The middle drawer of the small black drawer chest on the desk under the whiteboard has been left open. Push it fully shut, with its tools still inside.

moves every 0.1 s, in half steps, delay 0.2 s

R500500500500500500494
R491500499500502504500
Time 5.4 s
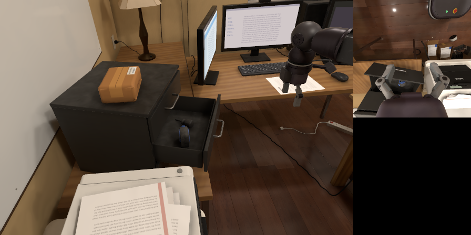C537 R584605405500600500505500400070e597557385

R477500496501504510480
R458498492503506518500
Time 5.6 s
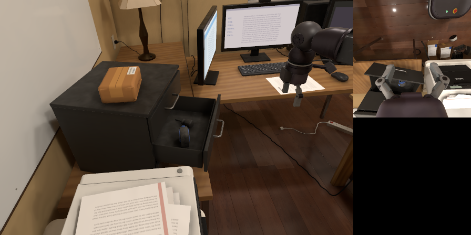C537 R584605405500600500504500400068e597557385

R439496490503508527478
R428492489503510532500
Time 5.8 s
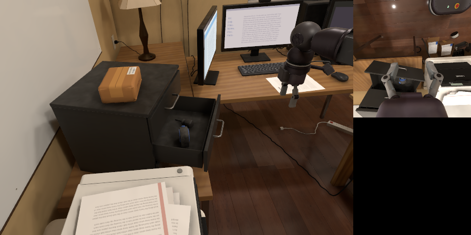C537 R581605405495600500503500400052e597557385

R424488491503512534475
R426484492505512535500
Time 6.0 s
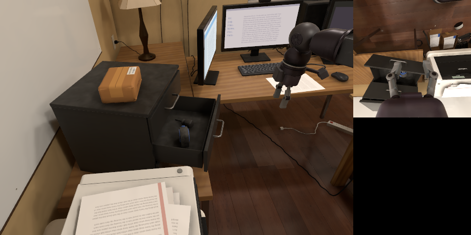C537 R574605404484599502499502400041e596557383

R428480493505512535480
R429476491505512535500
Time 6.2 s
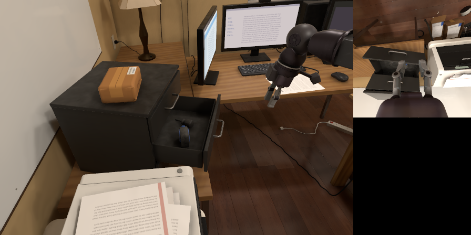C537 R566603403472596504494503400023e594557381

R431474492503512534484
R434470494503512534500
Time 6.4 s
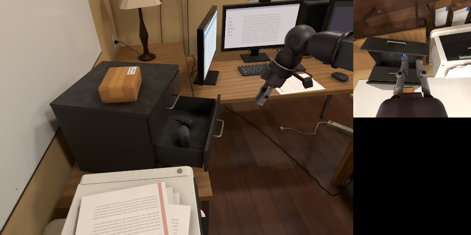C537 R558601402460591508489504401011e592557379

R435466497505512535500
R439462497505512535500
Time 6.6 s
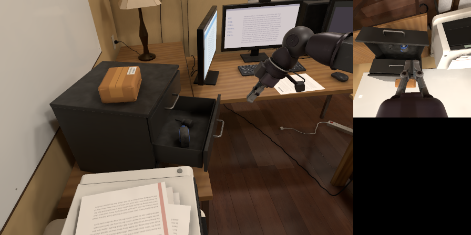C537 R550598401450586511485503401000e590557377

R441460498503512534500
R451464497504510530500
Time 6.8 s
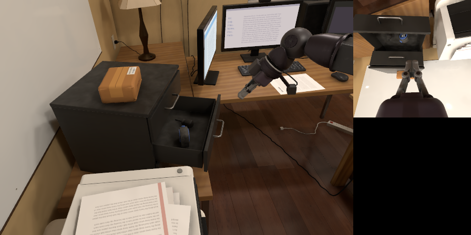C537 R543595401440578515480503402000e589557375

R466474499503508523500
R482484499501504514500
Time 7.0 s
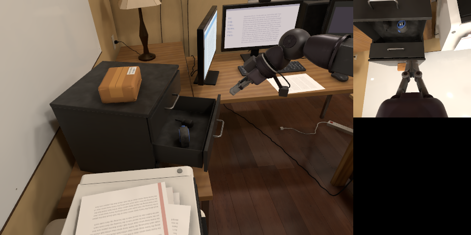C537 R537591400432571518475501403000e587556374

hold
hold
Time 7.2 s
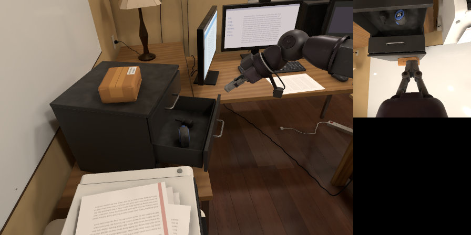C537 R534589400427565521472500404000e586557372

hold
R500502500
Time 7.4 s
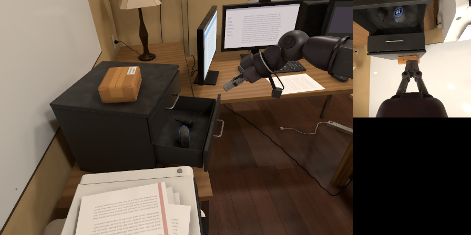C537 R534588400426564521473500404000e586557372

R500510500e498510499
R500520500e500522500
R498532499e500532500
R500540500e498540499
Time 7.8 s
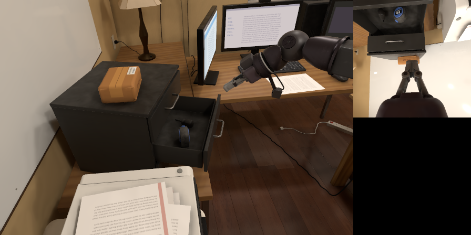C537 R534589400426564521473500404000e586557372

R500550500e497544501
R500556500e495544501
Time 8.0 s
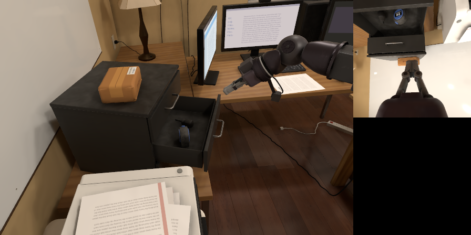C537 R534592400426564521473500404000e586561372

R500554500e495544501
R500554500e497544501
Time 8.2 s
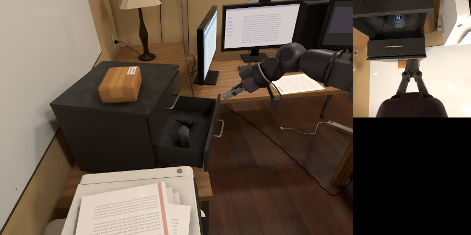C537 R534597400427565521473500404000e586566372

R500550500e498544499
R500552500e497544501
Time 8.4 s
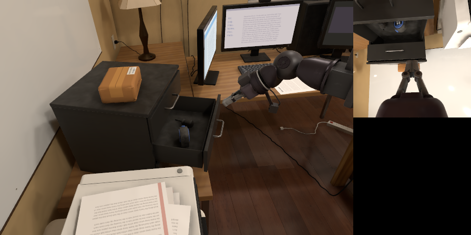C537 R534603400427565521473500404000e586571372

R500552500e497544501
R500552500e497544501
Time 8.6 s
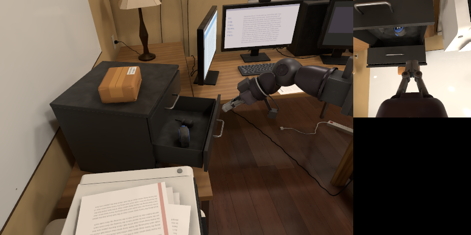C537 R534608400427566520473500404000e586576372

R500550500e498544499
R500552500e497544501
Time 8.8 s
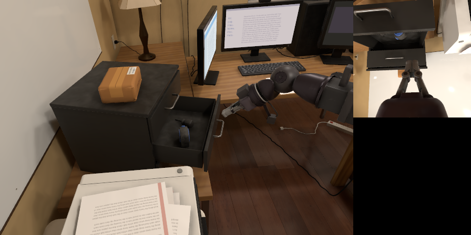C537 R534613400427566520473500404000e586581372

R500552500e497544501
R499550502e498544499
